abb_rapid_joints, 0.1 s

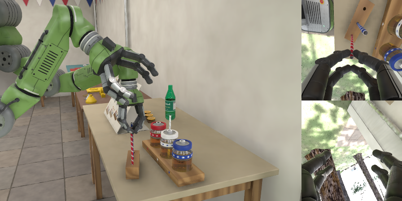R joints 0 -29 55 121 108 126 95, 459 -311 412, 62 -45 -64, 77 51 38, 86, tips 18 -51 147, 18 51 147, -18 51 147, -18 -51 147. L joints -28 10 36 66 135 138 -16, 503 -58 201, 2 -14 -99, 99 10 0, 2, tips 18 9 147, 18 -9 147, -18 -8 146, -18 4 146. Torso joints 837. Base. Camera 280 -934 543, 31 92 -25, 95 -32 -1
T_ROB_R: MoveAbsJ [-0.2,-29.3,55.0,120.7,107.8,126.4,94.7], vmax, fine, tool0;
T_ROB_R: g_MoveTo 85.6;
T_ROB_R: Set_thumb [18.5,-50.8,146.7];
T_ROB_R: Set_index [18.4,50.8,146.5];
T_ROB_R: Set_middle [-18.4,51.4,146.5];
T_ROB_R: Set_ring [-18.4,-51.0,146.8];
T_ROB_L: MoveAbsJ [-27.8,10.2,36.0,66.3,134.8,137.6,-16.0], vmax, fine, tool0;
T_ROB_L: g_MoveTo 2.1;
T_ROB_L: Set_thumb [18.2,8.7,146.8];
T_ROB_L: Set_index [18.4,-9.4,147.5];
T_ROB_L: Set_middle [-18.4,-7.5,146.2];
T_ROB_L: Set_ring [-18.4,4.4,146.3];
Set_torso [836.6];
Set_base [0.0,0.0,0.0];

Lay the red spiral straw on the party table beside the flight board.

T_ROB_R: g_MoveTo 85.9;
T_ROB_R: Set_thumb [18.5,-51.7,146.7];
T_ROB_R: Set_index [18.4,51.0,146.5];
T_ROB_R: Set_middle [-18.4,51.6,146.5];
T_ROB_R: Set_ring [-18.4,-50.7,146.8];
T_ROB_L: MoveAbsJ [-27.8,10.0,37.9,65.9,133.0,140.2,-17.7], vmax, fine, tool0;
T_ROB_L: g_MoveTo 0.0;
T_ROB_L: Set_thumb [18.2,1.6,143.7];
T_ROB_L: Set_index [18.4,1.8,143.0];
T_ROB_L: Set_middle [-18.4,0.3,143.0];
T_ROB_L: Set_ring [-18.4,-3.9,142.9];
